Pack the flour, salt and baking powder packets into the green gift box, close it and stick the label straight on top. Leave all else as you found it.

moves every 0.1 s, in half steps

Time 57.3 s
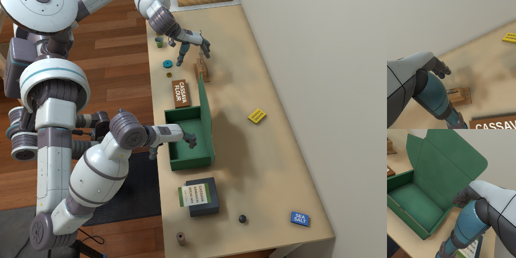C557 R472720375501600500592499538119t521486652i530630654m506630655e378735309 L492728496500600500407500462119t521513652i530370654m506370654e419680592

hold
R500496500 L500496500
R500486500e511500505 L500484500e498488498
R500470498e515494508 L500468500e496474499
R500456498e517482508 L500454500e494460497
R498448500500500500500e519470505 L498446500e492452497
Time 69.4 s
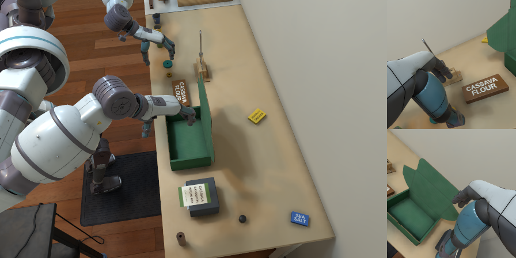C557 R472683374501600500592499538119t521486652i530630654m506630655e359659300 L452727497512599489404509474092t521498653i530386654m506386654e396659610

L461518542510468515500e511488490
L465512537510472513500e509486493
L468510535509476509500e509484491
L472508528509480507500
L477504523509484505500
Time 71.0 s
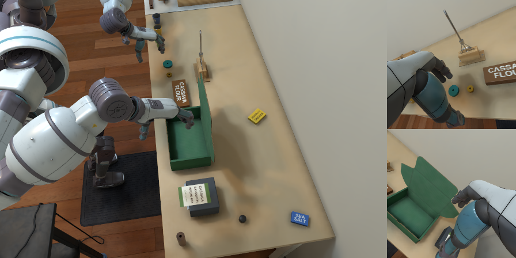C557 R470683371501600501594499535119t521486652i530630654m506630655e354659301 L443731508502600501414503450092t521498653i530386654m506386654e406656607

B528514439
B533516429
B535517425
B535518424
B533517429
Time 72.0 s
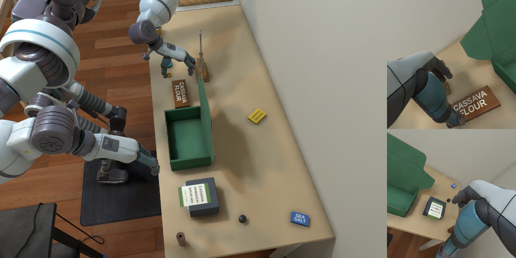C557 R446683341501600500600499496119t521486652i530630654m506630655e312659321 L475731478502600501401502487092t521498653i530386654m506386654e478656583

R496498501
hold
hold
hold
L502532498
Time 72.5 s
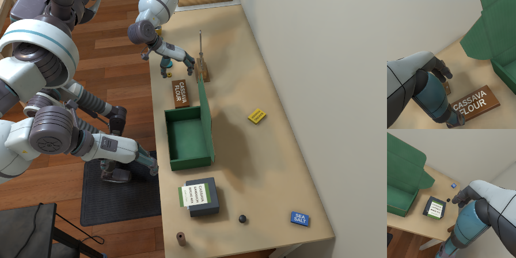C557 R446683341501600500600499496119t521486652i530630654m506630655e312659321 L474731478502600500401502487092t521498653i530386654m506386654e477656583

L499564496e507540489
L499586496e508552483
L501582496e506548487
L501582494e504554487
L501578496t500499500i500503500m500502500e502550486
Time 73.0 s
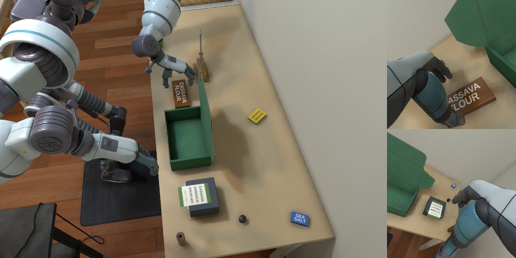C557 R446683341501600500600499496119t521486652i530630654m506630655e312659321 L474749477502600501401502487092t521498653i530386654m506386654e479668580

L502574498t500495500i500507500m500505500e501548490
L500568500m500505500e499544494
L500554500t500495500i500507500m500505500e497536496
L500540500t500496500i500506500m500505500e499522496
L500522500t500496500i500506500m500505500e500512498
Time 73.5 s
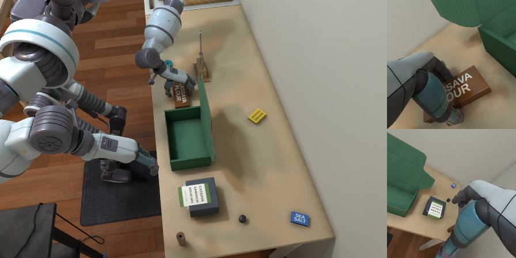C557 R446683341501600500600499496119t521486652i530630654m506630655e312658321 L475764476502600500401502487078t522493653i530396654m506393654e479677578

Lt500496500i500501500m500505500
Lt500495500m500505500
Lm500505500
Lt500495500m500501500
Lt500495500m500499500
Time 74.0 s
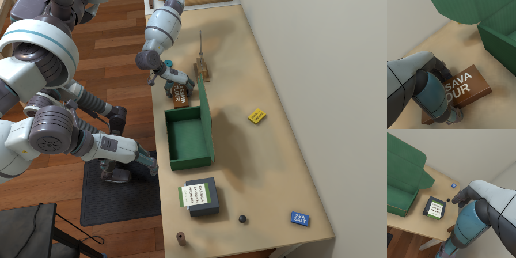C557 R446683341501600500600499496119t521486652i530630654m506630655e312659321 L475765476502600500401502487071t521489653i530397654m506399655e479678578

Lt500495500
Lt500495500
Lt500495500
Lt500495500
Lt500499500
R512506498t500503501i500497501m500497500e513514492 L502490500t500496500i500503500m500502500
R531518494502500500500t500506501i500493501m500493500e536532483 L502472500t501492500i500506501m500503500
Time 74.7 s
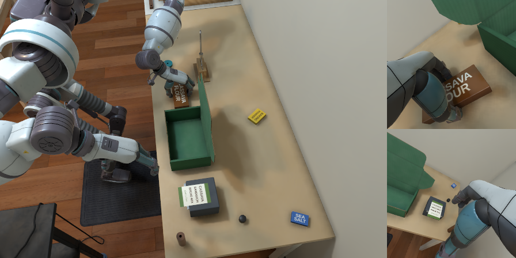C557 R446683341501600500600499496119t521487652i530629654m506630654e313660320 L474765476502600500401502487068t521486653i530397654m506398655e479677578

R559532488506498499500t500510501i500491501m500490500e561544474 L499452496t501489499i500508500m500504499
R583548485508498499500t500510500i500490500m500489500e583552469 L499440490
R596550481508498499500t500510500i500491500m500490500e591548469 L498432482t500489499i500507499m500505499e505476495
R601554482508498499500i500490500m500490500e591538473 L495434475e511466476
R601552482506498497500t500505500i500496500m500495500 L489440467e515464462
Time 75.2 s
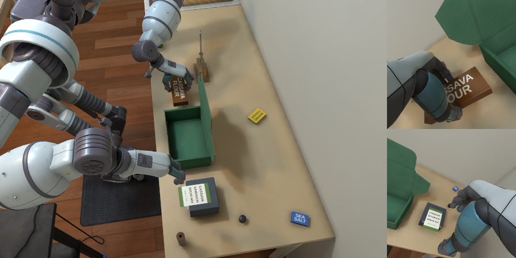C557 R469695337501600508600499498088t522503653i530611655m506612654e332670313 L474749472502600500401502487065t521485653i530400654m506399654e480671577

R601552484506498497500t500505500i500497500m500496500 L488442459e518464451
R599554483506500497500i500500499m500499500 L488448453500498500500e517476445
R601556482506500497500t500501500m500499500 L489456449e519452435
R601554482503500495500t500502500m500499500 L492462443e517436421
R601552482503500495500t500501500i500499500 L492466439e515422417
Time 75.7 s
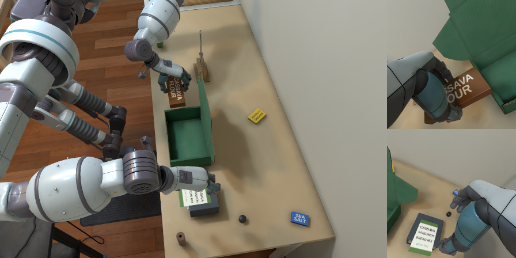C557 R491707333502599513600498499083t522506653i530610654m506610654e353666310 L471739462503600500401503486065t521485653i530400654m506399654e484659562

R601550484504500497500 L493472434e511436418
R601552484504500497500 L497478434e508460422
R603550486e593480503 L501484433e509486430
R603550486e596478507 L505488433e503496431
R605546488499502496500e601474513 L507492432e504500437
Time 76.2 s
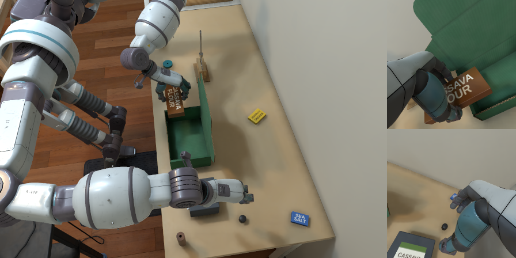C557 R520720329503599516600497499082t522507653i530609654m506609654e377662310 L471734443503600501401503486065t521485653i530400654m506399654e487650542

R601554488500504498500e603478518 L509496432e502504437
R603548486 L513496432e500506439
R603546488498506498500 L515496431e498504440
R604548490498506498500e610484536 L515502433e499508446
R606544492496508499500 L519502435e497508446
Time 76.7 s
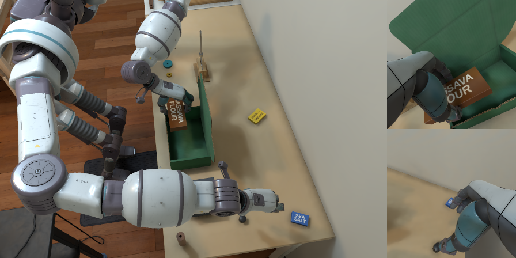C557 R543731327503599516600498496082t522507653i530609654m506609654e404657316 L473733427502600501401503486065t521485653i530400654m506399654e487651527

R608542491494508497500 L520504437
R606544494492510499500 L522506437e498540454
R606546496490514499500 L520514439e499570462
R609544497490516499500 L519524447e498584470
R607538502488520500500 L515526460e497574478
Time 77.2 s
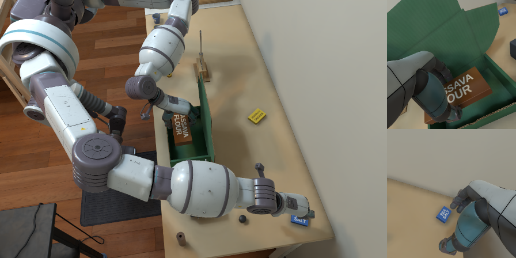C557 R572742324504599510599498485082t522507653i530609654m506609654e433659331 L479737411502600501401502486065t521485653i530400654m506399654e486663516

R599536503484522502500 L509528479e496560488
R584528507484522500500 L503520492e497540496
R565518505486518500500 L502508498
R539512503490512499500
R518506502
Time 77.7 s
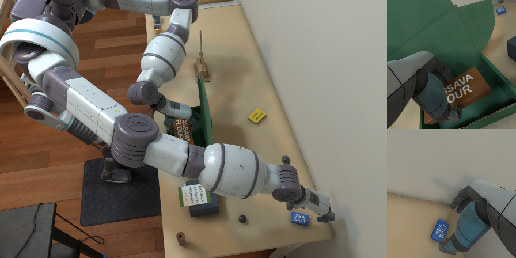C557 R589748325503600500596498471082t522507653i530609654m506609654e454664350 L480741409502600500401502486065t521485653i530400654m506399654e485672514

hold
hold
hold
hold
hold
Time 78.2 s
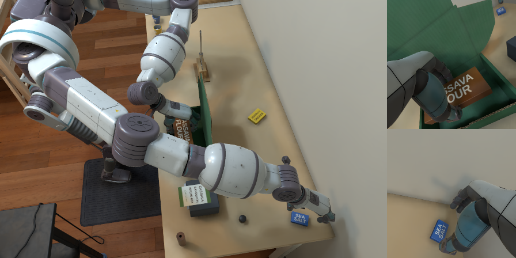C557 R589748325503600499596497471082t522507653i530609654m506609654e454664351 L480741409503600500401503486065t521485653i530400654m506399654e485672514

R500502500
hold
hold
hold
R498530500500502500500 L510514503e499528510
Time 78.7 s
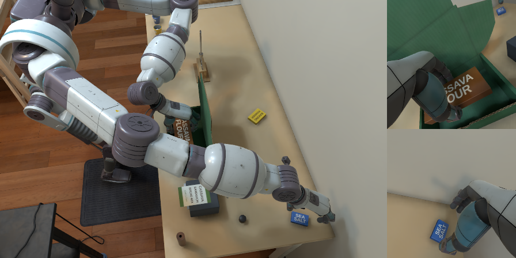C557 R589748324503600499596497471082t522507653i530609654m506609654e455664351 L480741409503600500401503486065t521485653i530400654m506399654e485672514

R498560498t500502500i500497500m500498500 L519532505500502500500e496560517
R500578498t500505500i500494500m500495500 L521550507e493582521
R504568497t500505500i500494500m500495500 L515556504e490580515
R502552500t500505500i500494500m500495500 L506562503e487576510
R498538500500500500500t500505500i500494500m500495500 L498566502e487568506
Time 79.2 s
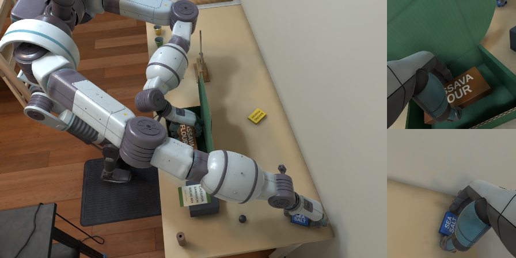C557 R589765324503600499595497470069t522513653i530601654m506603655e457674354 L484754410502600500401502487065t521485653i530400654m506399654e484689518

R498518500t500504500i500495500m500495500 L498560500e488552504
Rt500504500i500495500m500495500 L498552500e486548504
Rt500504500i500495500m500495500 L500538500500500500500e488538504
Rt500504500i500496500m500495500 L500530500t501492500i500505500m500503500
Rt500505500i500496500m500495500 L500518500t500497500i500502500m500501500
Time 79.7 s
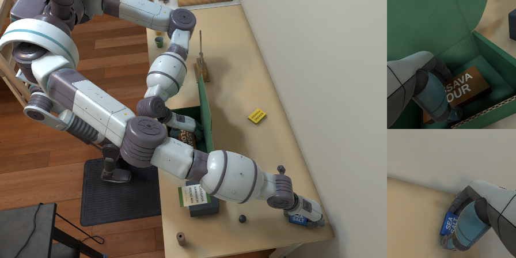C557 R589765324502600499595498470058t521516653i530594654m506595655e458675355 L483764410502600500401502487065t521485653i530399654m506399654e481700518

R502506498t500501500i500496500m500495500 Lt500501500i500499500m500499500
Rt500502500i500500501m500499500
Rt500507500i500499500 Lt500501500i500499500m500499500
Rt501512499i500496499m500499499 Lt500501500i500499500m500499500
Rt501513499i500495499m500498499 Lt500503500i500497500m500497500
Rt501513499i500493499m500495499 Lt500507500i500494500m500494500
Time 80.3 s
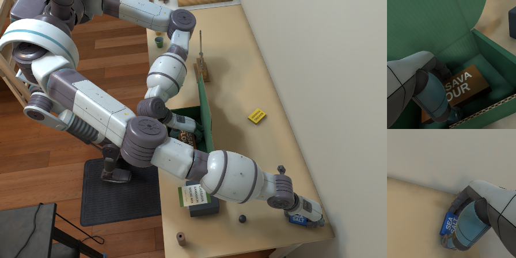C557 R589765324502600499595498470056t521517653i530593654m506594654e458676356 L483764410502600500401502487071t521487653i530396654m506396654e481701519

Lt500508500i500495500m500495500
hold
Lt501505500
Lt501504500
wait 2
Lt500501500
Lt501500500m500498500
Lt500499500
hold
Lt500499500
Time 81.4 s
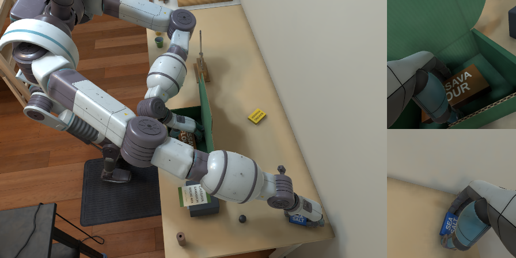C557 R589765324502600499595498470055t521517653i530592654m506593654e458676356 L483764410502600500401502487082t522494653i530392654m506391654e481700519

Lt500498500m500501500
hold
hold
L502504498t500498501
hold
hold
Lt500498500
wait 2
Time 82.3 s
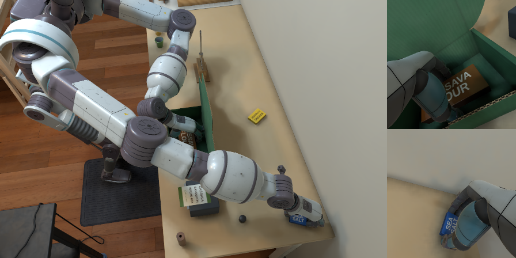C557 R589765324502600499595498470055t521517653i530592654m506593654e458676356 L483764409502600500401502487079t521491654i530392654m506392654e481701519

hold
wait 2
R500486498 L502486500
R496464499 L500468498
R470438502 L499442494t500501499e509468493
R439426508502496498500 L495430491e509462489
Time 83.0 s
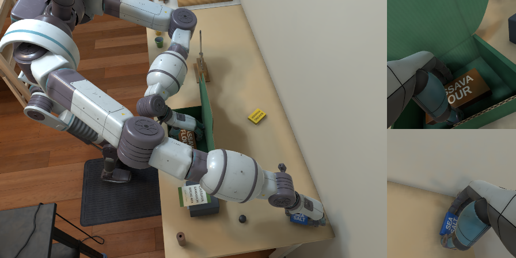C557 R588760325502600499595497470055t521517653i530592654m506593655e455669351 L483759409502600500401502487078t521491653i530392654m506392654e481698518

R407432511502494498500 L490418489t500501500e508460487
R391450513504492499500 L485414490e508462485
R383470514504492501500 L479412495e510454486
R383476514506492501500 L476410505t500501500i500499500m500499500e515418490
R383476516506492501500 L475420536499500504500t500505500i500495500m500495500e521380523
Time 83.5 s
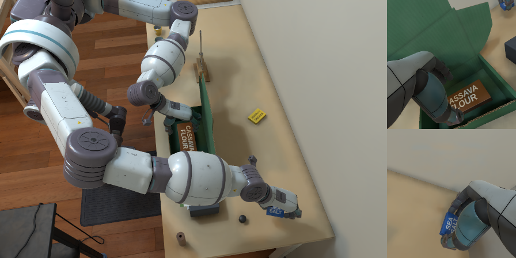C557 R562748328505600501597496476055t521517653i530592654m506593655e429651329 L479737408502600500401502487079t521492653i530392654m506392654e484685515

R381478518504490501500 L475432572499500510500t500508500i500492500m500492500e522360560
R380480520504490501500 L479446600498498514500t500507500i500493500m500493500e516362591
R382484522504490501500 L485452609498496516500e506368602
R384486522504490501500 L489456611498494516500t500502500e499408609
R384486526502490502500 L491452608498490516500e491422610
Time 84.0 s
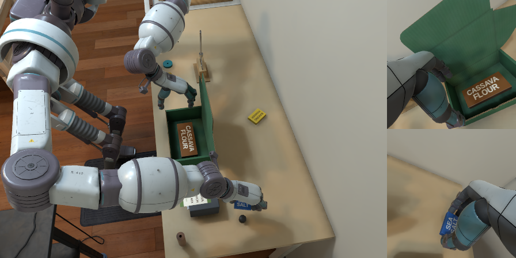C557 R535743333505600504598495483055t521517653i530592654m506593655e398652315 L474725427494600498401494485096t521500653i530384655m506384654e487654536

R383488530502490502500t499512499 L492452608500488518500e485432613
R388482537502488502500 L500440605500484516500e479436614
R389486545502488502500 L506438602500480516500e476452606
R394486553502488502500 L513432597500476514500
R401486562501488504500 L530428589502472512500e461428584
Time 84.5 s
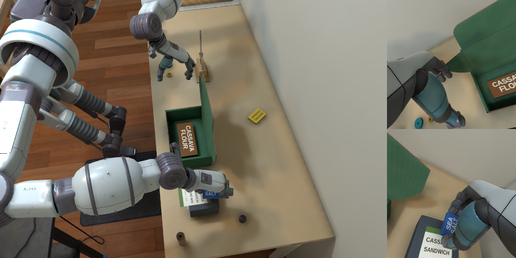C557 R507739343506600505600494492055t520517653i530592654m506594655e369665309 L473711453482598495406482473097t521501653i530383655m506383654e482640563

R409488573501488504500 L547428576503468510500e463434570
R419486586498488502500 L572436553505464507500e479468539
R430490592498488502500 L591460530506462503500
R447490602498488502500 L610486505508466499500
R458496609499488504500 L615514488507474495500
